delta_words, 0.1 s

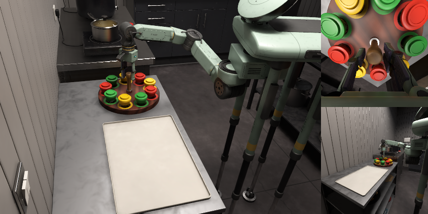R -137 718 1322, 0 100 0, -85 0 53, 42. Base. Camera 1657, 3 57 82, 100 -5 0

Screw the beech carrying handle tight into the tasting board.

R ccw 27 B500500500
